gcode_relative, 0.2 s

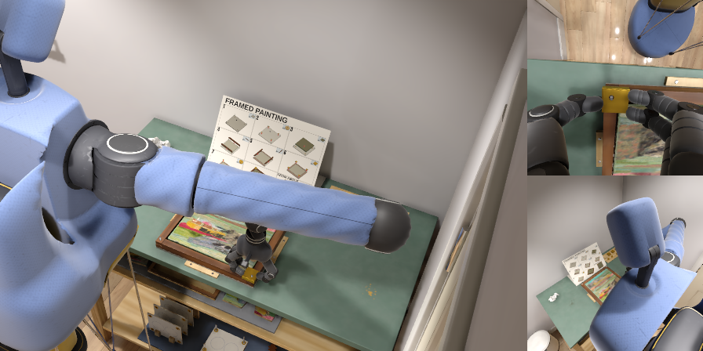R 382 -410 45, -1 4 -100, -1 100 4, 35, tips 0 -29 159, 15 28 160, -15 28 160. Base. Camera -646 -861 1571, 66 28 -70, 43 -90 5

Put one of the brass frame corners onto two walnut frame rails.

G91 G1 X-0.2 Y0.5 Z-1.2 A0.0 B0.0 C0.0 S20.1
